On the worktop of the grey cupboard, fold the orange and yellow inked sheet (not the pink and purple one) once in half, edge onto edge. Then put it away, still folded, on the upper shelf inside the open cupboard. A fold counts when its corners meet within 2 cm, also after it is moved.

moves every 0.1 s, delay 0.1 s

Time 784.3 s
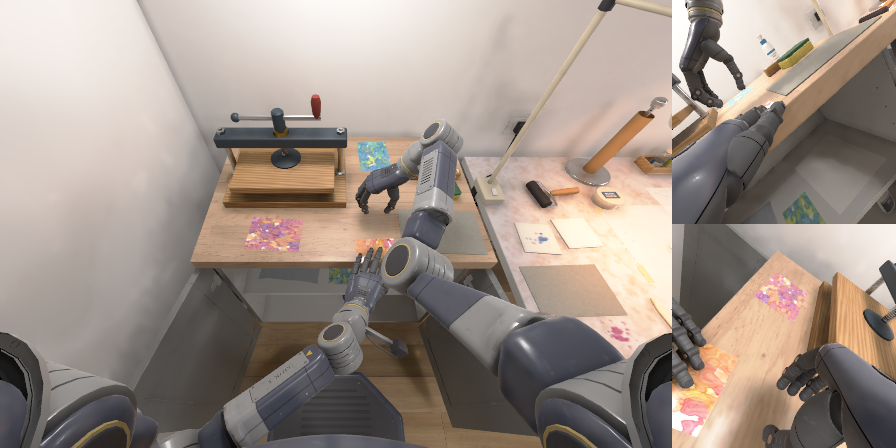C554 R527642364499600491400499506043t515519624i521576626m504577625r487577622l472579609e534604299 L524667313520592533470538412030t555397575i527357597m504346601r482355597l460377585e440631228

R509494487504505508500 L500491490r500502503l500501500
R513492481506507512500 L500486494i500501501
R516491478507507514500 L497483496i500500499l499500499
R517491478508508514500 L484483491i500499498r500499500l500499500
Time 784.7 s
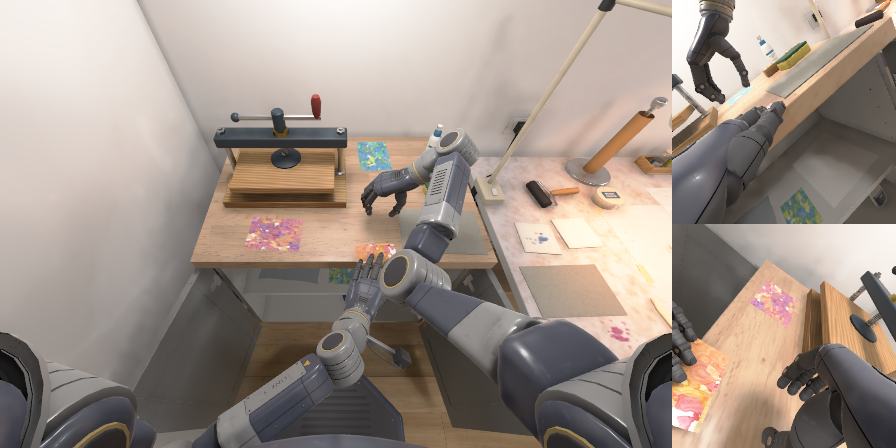C554 R530640359487599497402488513044t515518624i521576626m504577625r487577622l472579609e533609294 L524664310520593531470536412029t555397575i527358599m504346602r482357599l461379586e440631227

R516491478508508514500 L469484485499500500500r500498498l500500501
R513493477507508514500e506518479 L460486480i500499499l500499500
R511495477507508514500e509521474 L455488479
R510498476507508515500e508521470 L453491479
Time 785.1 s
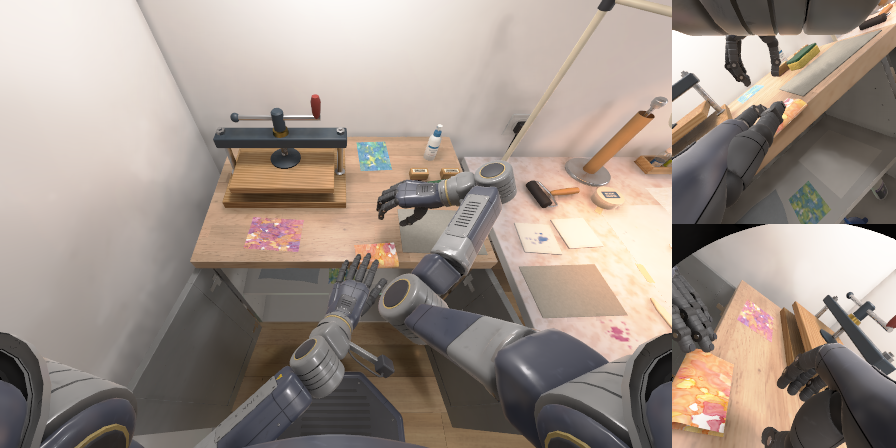C554 R537636350467594512409465522044t515518624i521576626m504577625r487577622l472579609e534617286 L512657304520593530470535411030t555397575i527357597m504346602r482355598l460378586e436625212

R508501476507508515500e507520467 L453493480
R505503477507508514500e507519461 L452494481
R502505477507508514500e509519454 L452494482l500500499
R500507476508508515500e514518446 L452495482
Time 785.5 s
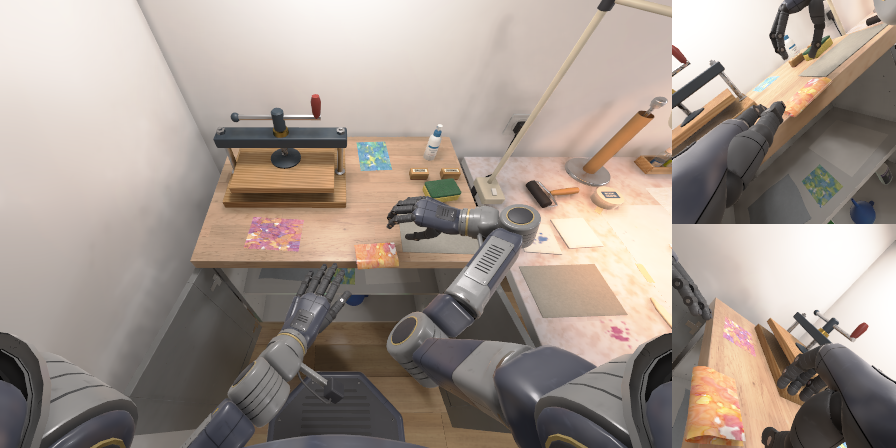C554 R540636341450582527422444527044t515518624i521576626m504577625r487577622l472579609e537626271 L492653296520593530470535411030t555397575i527357597m504346602r482355598l460377585e425611195

R498509476508508515500m500499500e522516435 L453496482l500500499
R497510476508508514500 L459496484l500500501
R497511477508508514500e553500422 L467497487l500500501
R497512477508508514500e550490432 L481498492
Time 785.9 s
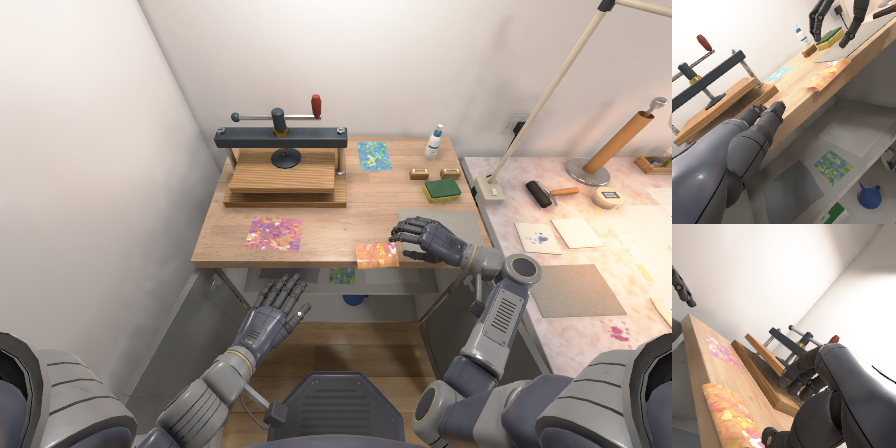C554 R539639332438566542440425528044t515518624i521577626m504576625r487577622l472579609e548633243 L472651288520593530470535411030t555397575i527357597m504346602r482355598l460377584e412592187

R495515475507508515500e533485447 Ll500500499
R494515475507508516500e516486461 L500500500l500499498
R493515476508508515500
R493514479508508515500 Ll500499498
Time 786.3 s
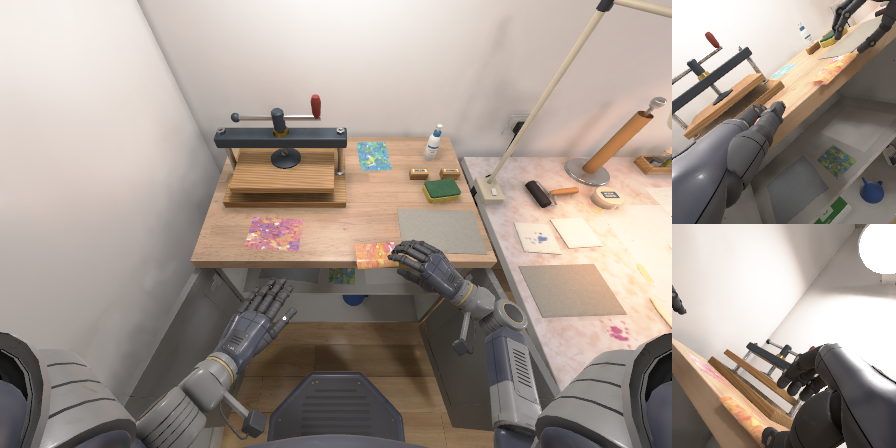C554 R536645321431543558464410524043t515518624i521577626m504576625r487577622l472579609e563626216 L466651287520593530470535411030t555397575i527357597m504346602r482355598l461378587e409586186

R494514483507508514500
R496518497505506509500 L500500500
R498520511502502504500
R499513512501500502500
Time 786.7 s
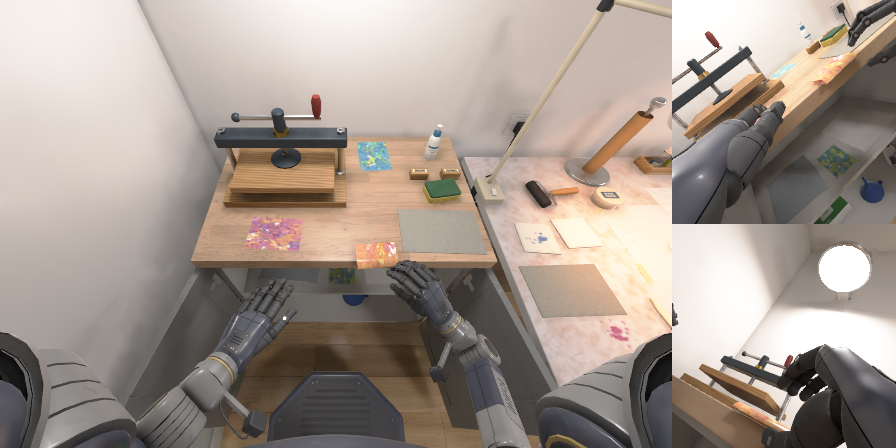C554 R534650316432527568481404519043t515518624i521577626m504576625r487577622l472579609e561626215 L467651287520593530470535411030t555397575i527357597m504346602r482355598l461379588e410586186

hold
hold
hold
R496500504t500505500i500494500m500495500r500494500l500495500
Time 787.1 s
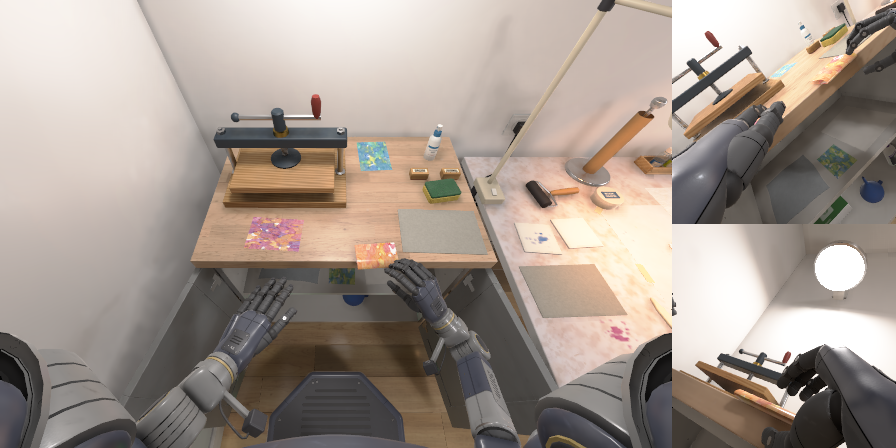C554 R534654319432525569483403518043t515518624i521577626m504576625r487577622l472579609e559628219 L467651287520593530470535411030t555397575i527357597m504346602r482355598l461379588e410586186

R492501510500500499500
R490501514i500494500m500495500r500494500l500495500
R489500516t500501500i500498500m499500500l500497500
R489499514500500499500t501508499i500495499m500498500
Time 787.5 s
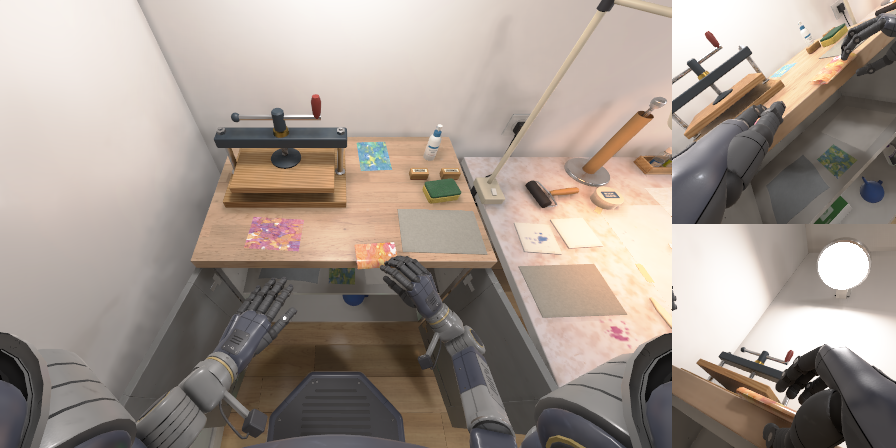C554 R531654323432526569482403518034t515522624i521571626m504571625r487571622l472574609e558629222 L467651287520593530470535411030t555397575i527357597m504346602r482355598l461379588e410586186

R491500511t500502500i500499500
R495500506t500505499i500496499
Rt499498500i500502500
hold
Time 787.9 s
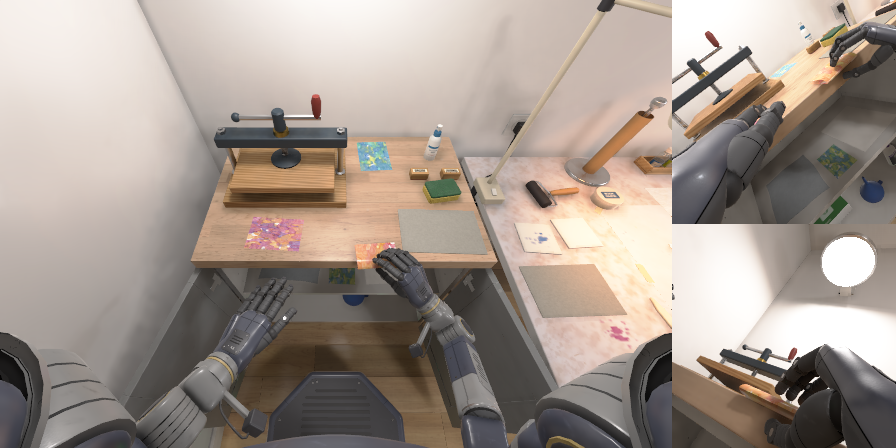C554 R527654328432526569481404518027t515526624i521568625m504569625r487570622l472572609e557630226 L467651287520593530470535411030t555397575i527357597m504346602r482355598l461379588e410587186

hold
Rt500503500i500496500m500495500r500494500l500495500
hold
Rm500495500r500494500l500495500
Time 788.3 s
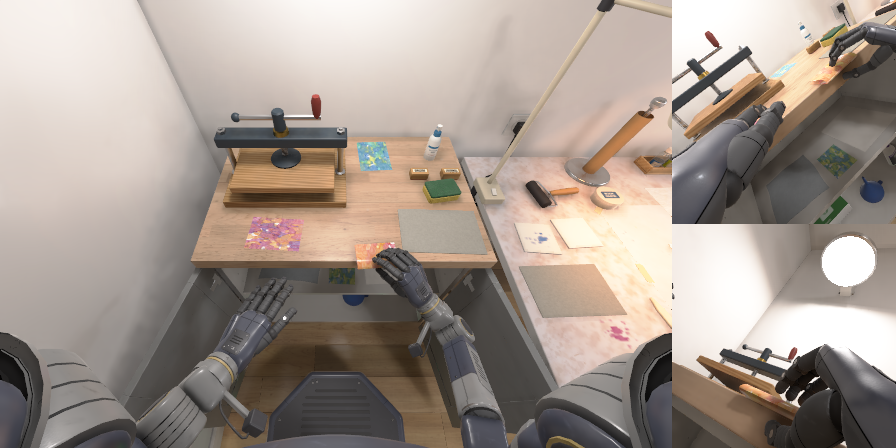C554 R527654328432526569481404518028t515525624i521569625m504568625r487569622l472571609e557630226 L467651287520593530470535411030t555397575i527357597m504346602r482355598l461379587e410587186

Rt500503500i500496500m500495500r500494500l500495500
Ri500496500m500495500r500494500l500495500
Rt500502501i500496500m500495500r500494500l500495500
Rt500503501i500495500m500495500r500494500l500495500
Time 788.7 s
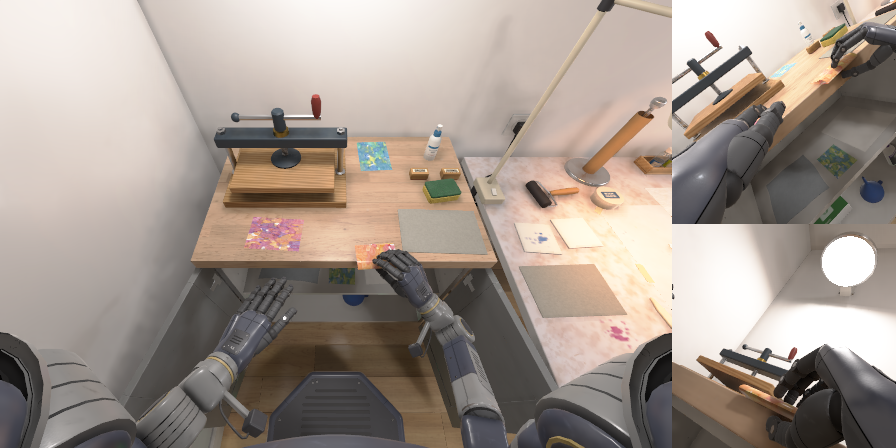C554 R527654328432526569481404518018t515530624i521563625m504562625r487560622l472564609e557630226 L467651287520593530470535411030t555397575i527357597m504346602r482355598l461379587e410587186

Rt500504500i500496500m500495500r500494500l501495500
Rt500505500i500495500m500495500r500494499l501494500
Rt500506500i500495500m500494500r500493499l500495500
Ri500495500m500494499r500494499l500495500
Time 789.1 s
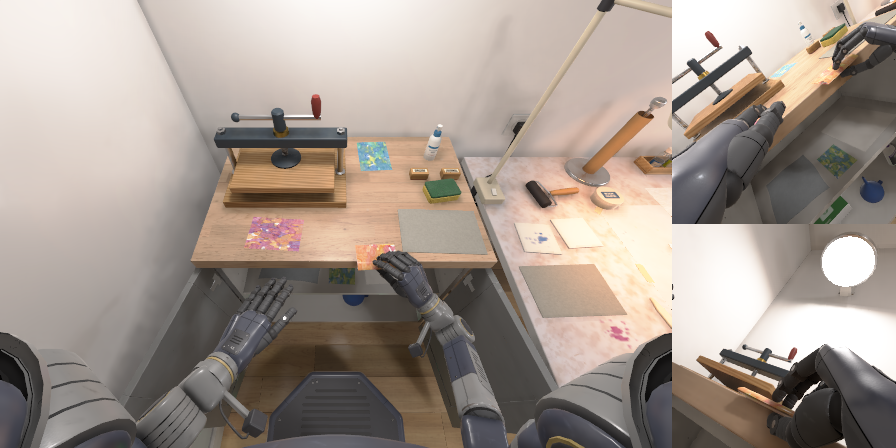C554 R527654328432526569481404518009t515533624i521558625m504557626r487553622l473558609e557630226 L467651287520593530470535411030t555397575i527357597m504346602r482355598l461378587e410587186

Rt500506500i500494500m500493499l500495500
Rt500508499i500494499m500493498l500494500
Rt500503499i500493498m500492498
Rt500511497i500493498m500495498
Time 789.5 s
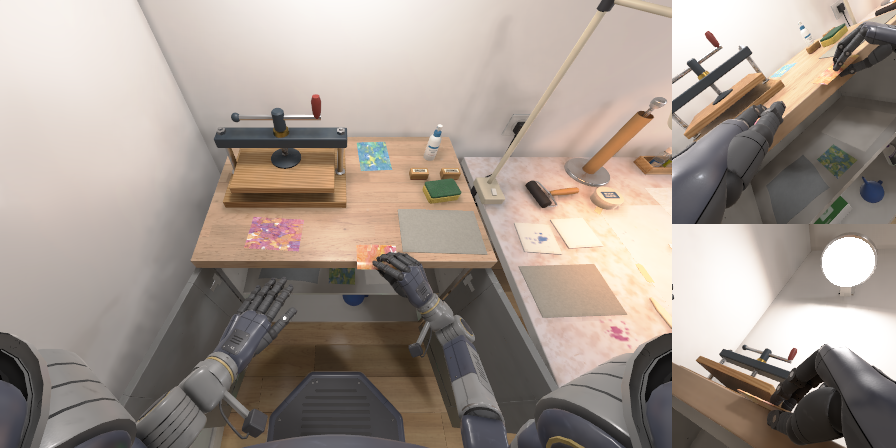C554 R527654328432526569481403518002t516536626i521553626m504553627r486550622l472551610e557630226 L467651287520593530470535411030t555397575i527357597m504346602r482355598l461378587e410587186

Rt501522492i499488496m501492496
R500501500499500500500t503534485i498483492m501490494
Rt504536482i498481491m501488493
hold
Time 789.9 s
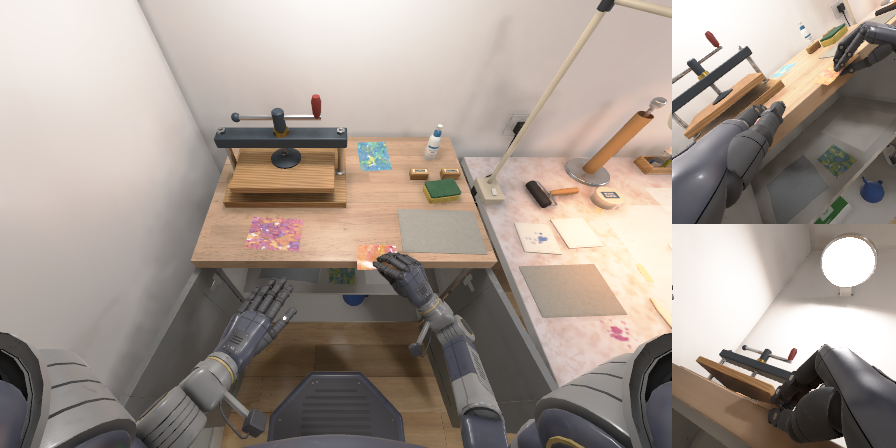C554 R527654328432526569481403518000t516538625i522551626m504552627r487549622l472549609e557630226 L467651287520593530470535411030t555397575i527357597m504346602r482355598l461378587e410587186

hold
R500497495i498480491
R501493488
R506490476e512491475
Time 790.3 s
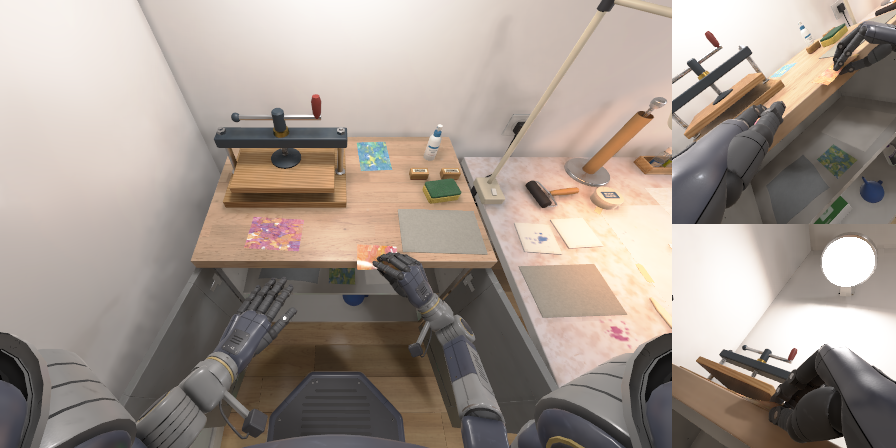C554 R527653326432527569481404519000t516539625i521552626m503551626r487548621l472549609e558629222 L467651287520593530470535411030t555397575i527357597m504346602r482355598l461378587e410587186

R511488466e514486468
R513489463e511485467
R513491467e507486472
R508495480500500501500
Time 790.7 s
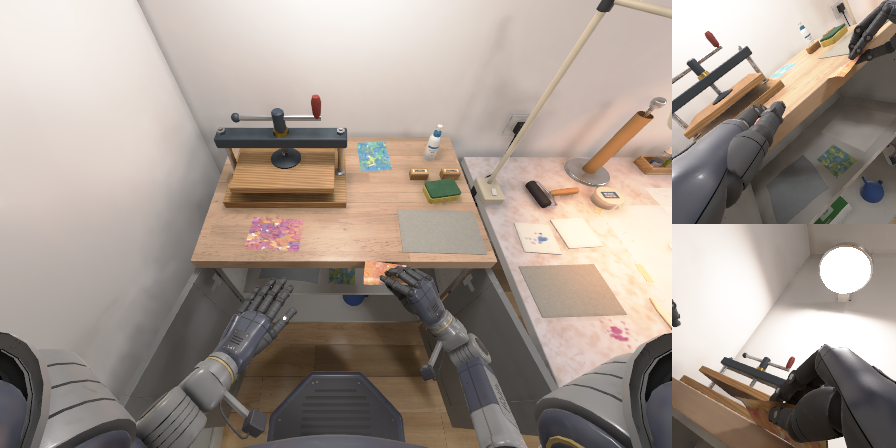C554 R531649314432527569481404519000t516539625i522552626m503550626r487548621l472549609e562625212 L467651287520593530470535411030t555397575i527357597m504346602r482355598l461378587e410587186

hold
hold
hold
R500500500
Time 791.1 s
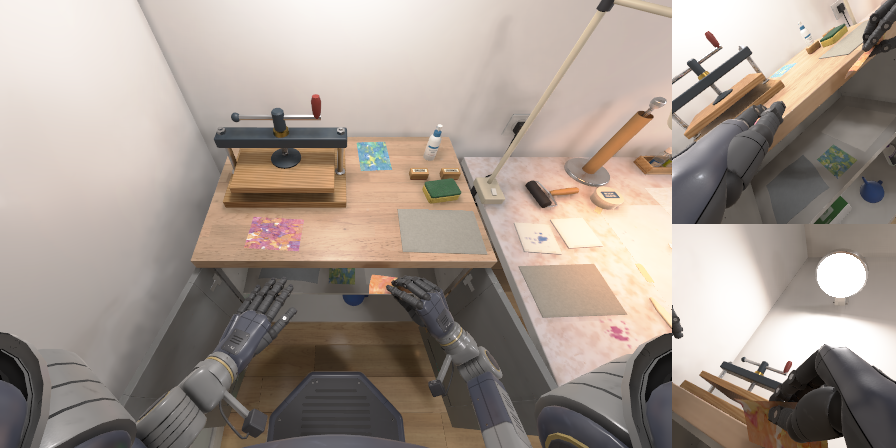C554 R533647309432526569482404519000t516539625i522552626m503550626r487548621l472549609e563622208 L467651287520593530470535411030t555397575i527357597m504346602r482355598l461378586e410586186

hold
L500501500
R500503500e500503500 L500504500e500503500
R500508500e500508500 L500507500e500507500
R500512500e500513500 L500511500e500512500
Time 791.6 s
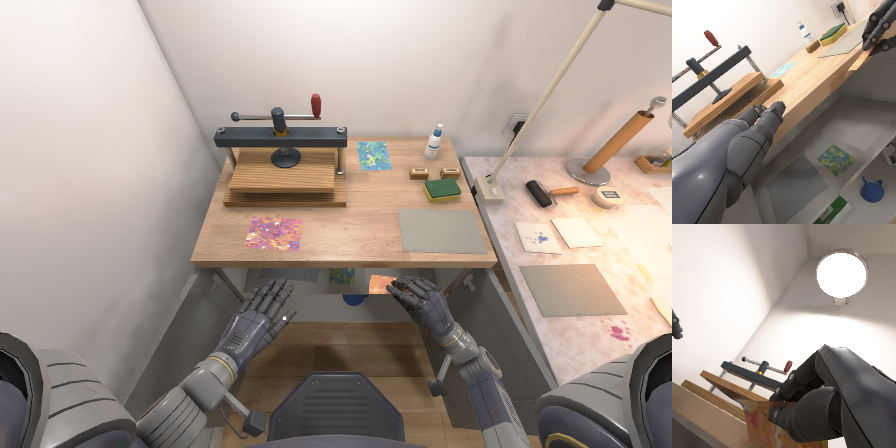C554 R533648309432526569482404519000t516539625i522552626m503550626r487548621l472549609e563623208 L467651287520593530470535411030t555397575i527357597m504346602r482355598l461378586e410587186

R500515500e501516500 L500515500e500515500
R500518500e500519500 L500519499e500518500
R500522500e500521501 L500522500e501521500
R500525500e499522503 L500525500e502523500
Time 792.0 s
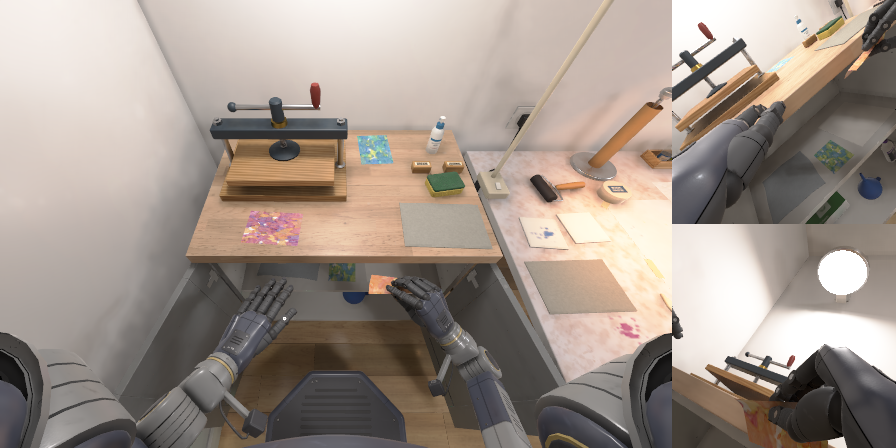C554 R533648309432526569482404519000t516539625i522552626m503550626r487548621l472549609e563621208 L466651287520593530470535411030t555397575i527357597m504346602r482355598l461377586e410585186

R500524500e499521502 L500523500e502522500
R500521500e500520501 L500520500e500520500
R500519500e500520500 L500519500e500519500
R500519500e500520500 L500520499e500520500
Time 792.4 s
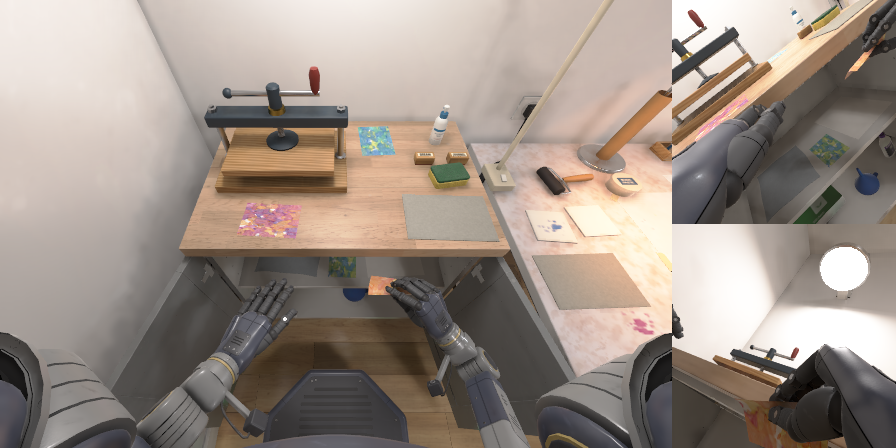C554 R533649309432526569482404519000t516539625i522552626m503550626r487548621l472549609e563622209 L466653287520593530470535411030t555397575i527357597m504346602r482355598l461377586e410586186

R500520500e500521500 L500521499e500520500
R500521499e500521500 L500521500e500521500
R500520499e500520500 L500519500e499520500
R500520500e500520500 L500520500e500520500
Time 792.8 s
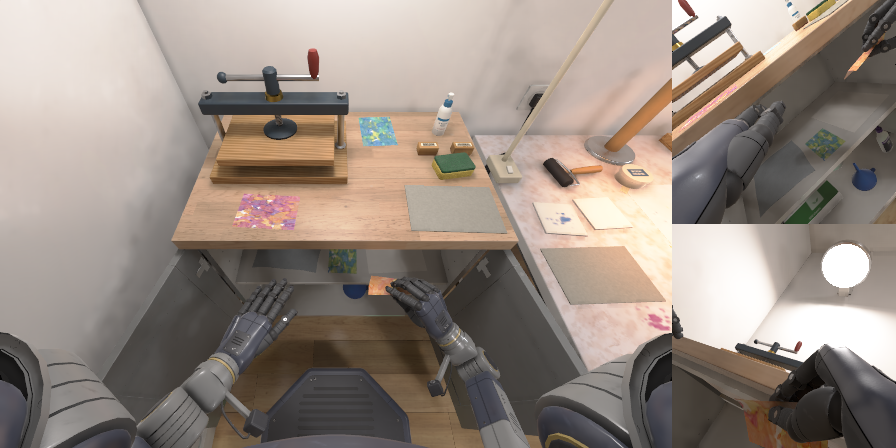C554 R533649309432526569482404519000t516539625i522552626m503550626r487548621l472549609e563622209 L466653287520593530470535411030t555397575i527357597m504346602r482355598l461377586e410586186

R500519500e500520500 L500520500e500520500
R500519500e500520500 L500519500e500520500
R500519500e501520500 L500518500e499519500
R500520500e500520500 L500520500e500520500
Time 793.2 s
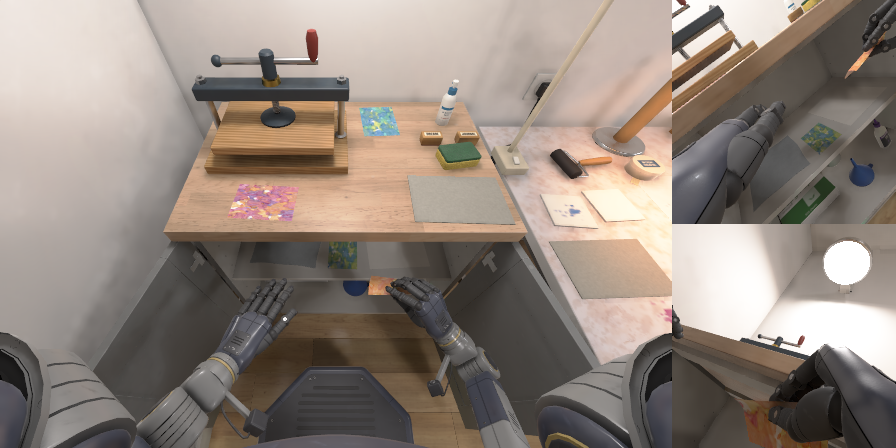C554 R533649309432526569482404519000t516539625i522552626m503550626r487548621l472549609e563622209 L466652287520593530470535411030t555397575i527357597m504346602r482355598l461377586e410586186

R500520500e500520500 L500521500e500520500
R500519500e500520500 L500520500e500520500
R500520500e500520500 L501520499e500520500
R501520499e500520500 L500519499e500520500
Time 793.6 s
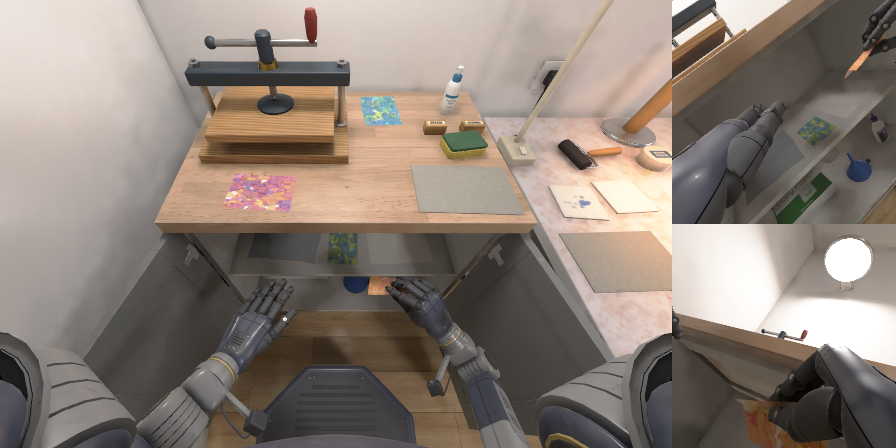C554 R533649309432526569482404519000t516539625i522552626m503550626r487548621l472549609e563622209 L466653287520593530470535411030t555397575i527357597m504346602r482355598l461377586e410586186

R500520500e500521500 L500520500e500520500
R500521500e500521501 L500521500e500521500
R500520500e500520500 L500520500e500520500
R500519500e500520500 L500519500e500519500
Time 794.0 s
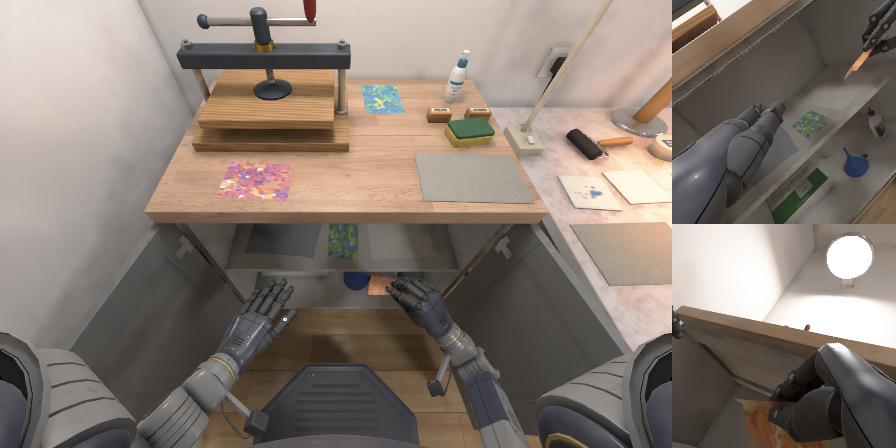C554 R533649309432526569482404519000t516539625i522552626m503550626r487548621l472549609e563622209 L467653287520593530470535411030t555397575i527357597m504346602r482355598l461377586e410586186

R500519500e500520500 L500519500e499519500
R500520500e500520500 L500520500e500520500
R500520500e500520500 L500520500e500520500
R500519500e500520500 L500519500e500520500
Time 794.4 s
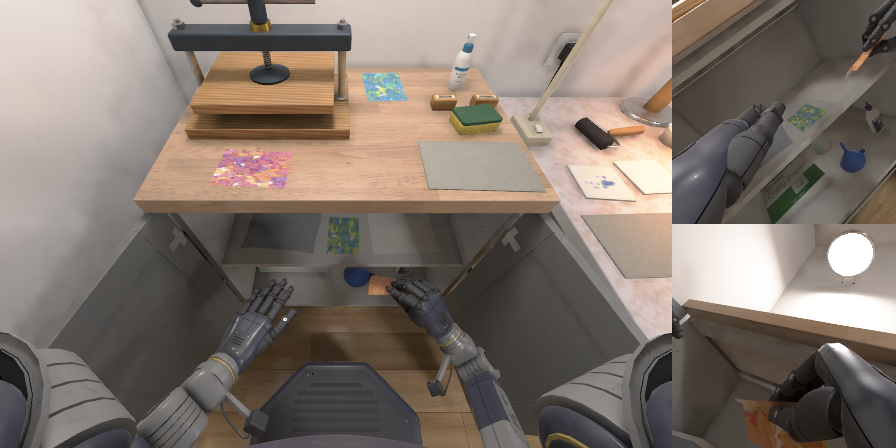C554 R533649309432526569482404519000t516539625i522552626m503550626r487548621l472549609e563622209 L466653287520593530470535411030t555397575i527357597m504346602r482355598l461377586e410586186

R500519500e501520500 L500519500e500520500
R500520499e501520500 L500520500e500520500
R500520499e500520500 L500519500e500520500
R500517500e500519499 L500517500e498518500
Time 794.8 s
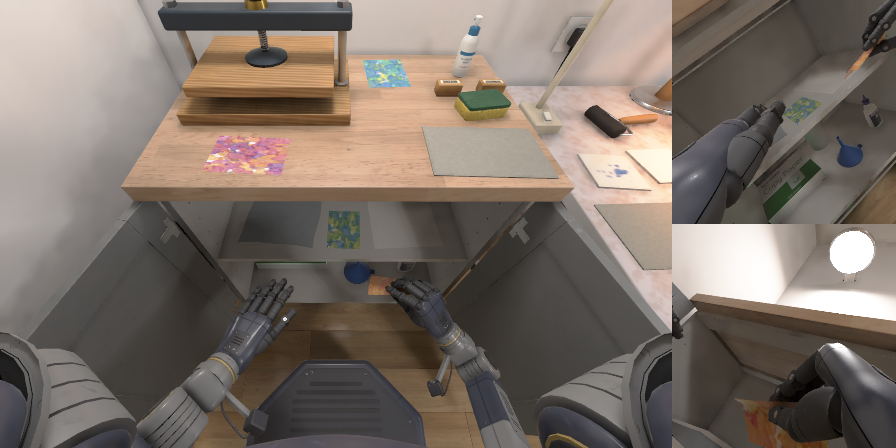C554 R533649309432526569482404519000t516539625i522552626m503550626r487548621l472549609e563622209 L466653287520593530470535411030t555397575i527357597m504346602r482355598l461377586e410586186

R500512500e501517497 L500513500e497516500
R500508500e501512498 L500508500e498511500
R501505500e500506500 L501504500e500505500
Re500501501
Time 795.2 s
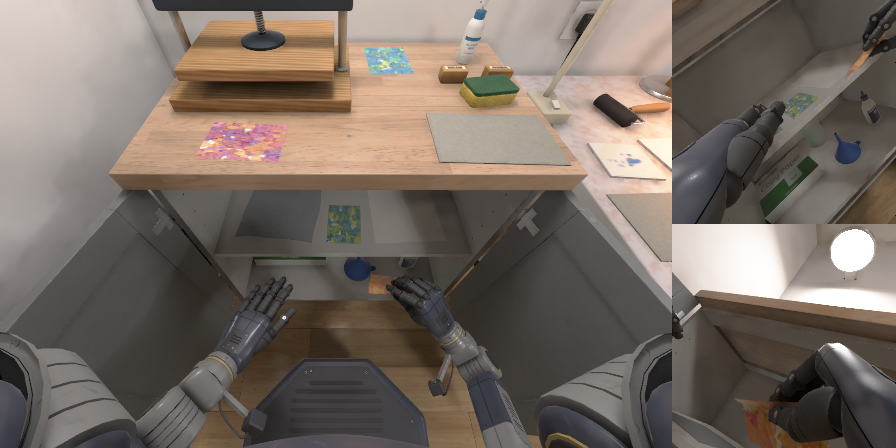C554 R533647309432526569482404519000t516539625i522552626m503550626r487548621l472549609e563622208 L466650287520593530470535411030t555397575i527357597m504346602r482355598l461377586e409586186

R500501500
hold
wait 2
R494497513499500499500
R488494528498501498500
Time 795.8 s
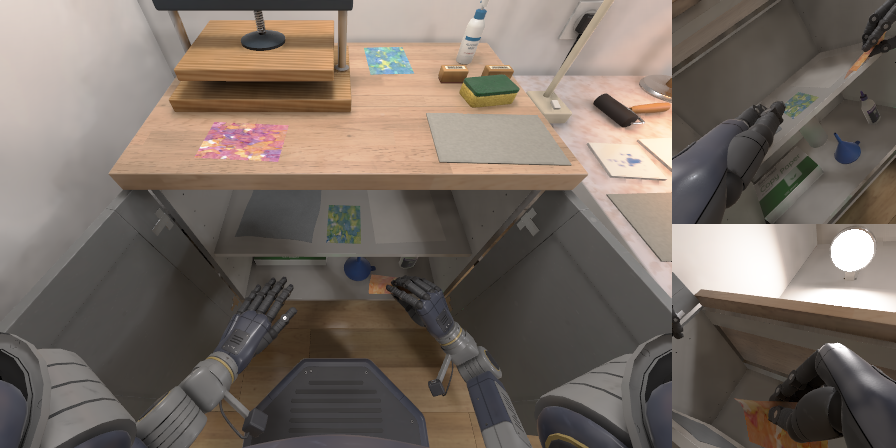C554 R533647310432527569482404519000t516539625i522552626m503550626r487548621l472549609e563623209 L467651287520593530470535411030t555397575i527357597m504346602r482355598l461377586e410587186

R483492538497501497500
R481492543496501496500
R480491545496502496500e496512528
R480491546496502497500e494511530
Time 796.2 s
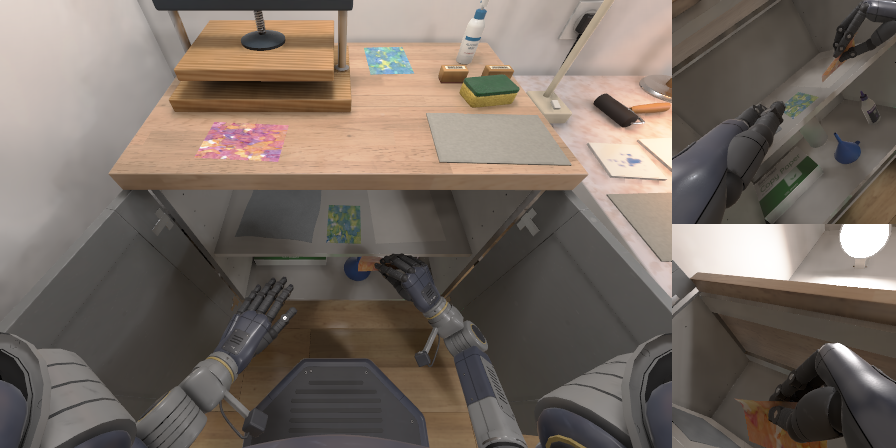C554 R526645325434532568478405523000t516539625i522552626m503550626r487548621l472549609e561627216 L467651287520593530470535411030t555397575i527357597m504346602r482355598l461377586e410587186

R481492546496502497500e489511534 L500500499
R482493546496502496500
R484496546496502496500
R486499546496502496500
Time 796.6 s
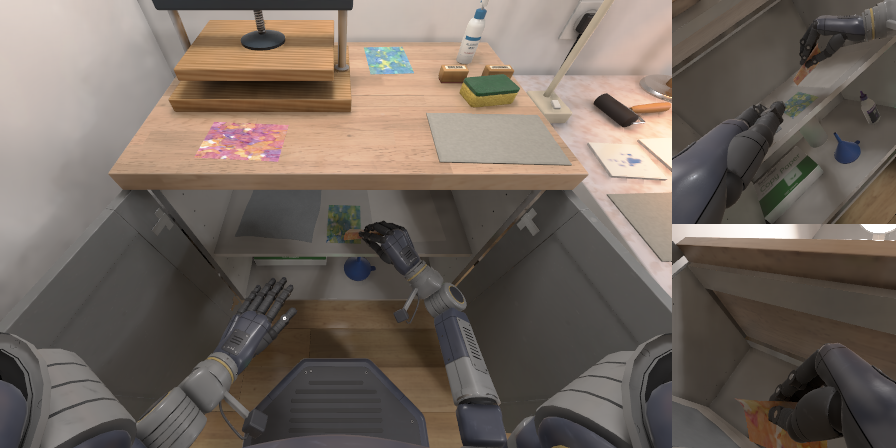C554 R517641345437539567474408529000t516539625i522552626m503550626r487548621l472549609e556631231 L467651286520593530470535411030t555397575i527357597m504346602r482355598l461377586e410586186

R489501545497501496500
R491503543497501497500
R492506542496502497500
R493508542496502497500
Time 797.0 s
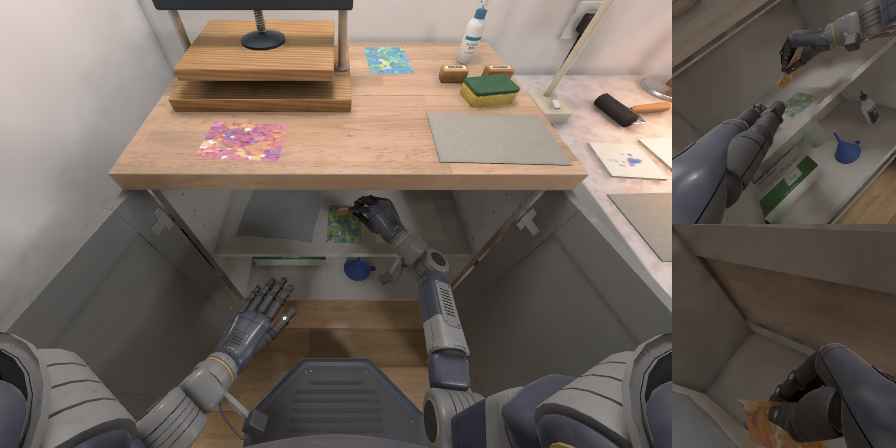C554 R512642365441546566470411535000t516539625i522552626m503550626r487548621l472549609e547632249 L467651286520593530470535411030t555397575i527357597m504346602r482355598l461377586e410586185

R494508542497501496500
R495509541497501496500
R495509541497502497500
R495509540497502497500
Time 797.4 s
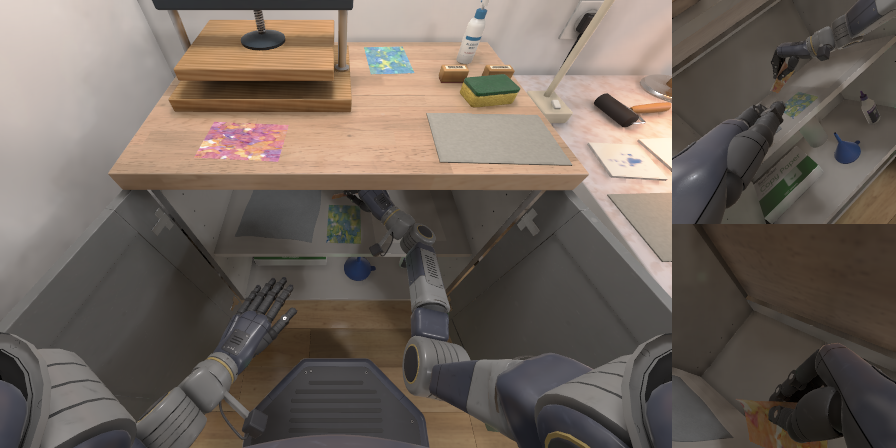C554 R509646384444552564466415540000t516539625i522552626m503550626r487548621l472549609e542628268 L467651286520593530470535411030t555397575i527357597m504346602r482355598l461377586e410586185

R496512532497501497500
R498516522498501498500
R499518512
R500517506
